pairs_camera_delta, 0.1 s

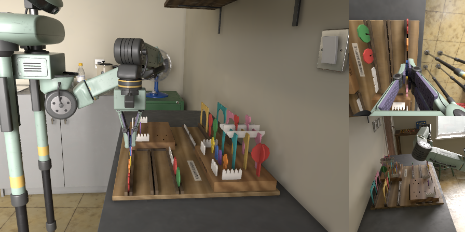R -124 68 803, -3 97 25, -99 0 -12, 3. Base. Camera 386, 3 -97 -25

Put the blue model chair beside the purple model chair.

position x=+0 y=-40 z=+31 rotation rx=+0.2 ry=+0.0 rz=+0.0 grip=-3 | base forward=+0 left=+0 turn_left=+0.0
